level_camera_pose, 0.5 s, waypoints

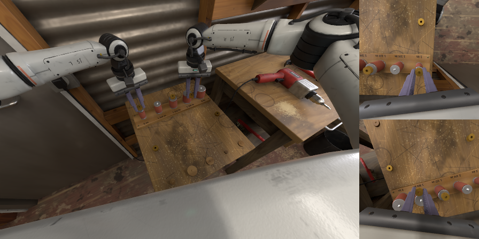R 58 420 446, 0 100 0, -100 0 -7, 24. L -189 423 369, 0 100 0, -80 0 -60, 25. Base. Head -12 55. Camera 1276, 0 82 57, 100 0 0
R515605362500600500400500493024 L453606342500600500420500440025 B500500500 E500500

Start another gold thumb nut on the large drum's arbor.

R510604371500600500403500477014 L452606342500600500420500440013 E499500
